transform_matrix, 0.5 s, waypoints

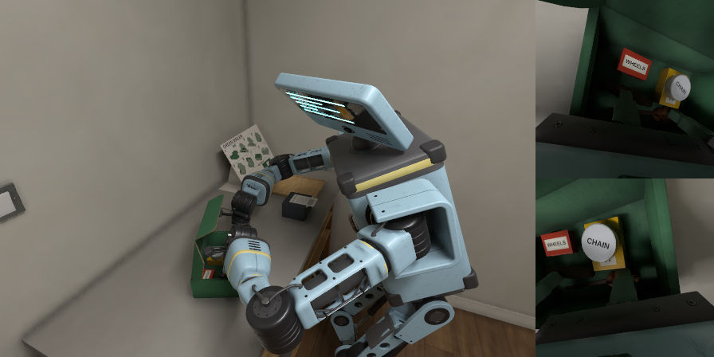R 523 -44 29, 24 15 -96, 8 -99 -13, 0. L 531 84 38, 40 -19 -90, 9 -97 24, 0. Base. Camera 304 798 754, 9 -89 -44, -100 -9 -2
right matrix: 0.967 0.082 0.242 0.523 0.047 -0.988 0.148 -0.044 0.251 -0.132 -0.959 0.029; gripper: 0.000
left matrix: 0.912 0.085 0.401 0.531 0.172 -0.967 -0.186 0.084 0.372 0.238 -0.897 0.038; gripper: 0.000
base: 0.000 0.000 0.000

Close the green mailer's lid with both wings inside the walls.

right matrix: 0.967 0.081 0.242 0.516 0.046 -0.988 0.148 -0.049 0.251 -0.132 -0.959 0.058
left matrix: 0.915 0.084 0.394 0.523 0.166 -0.970 -0.178 0.090 0.367 0.228 -0.902 0.062
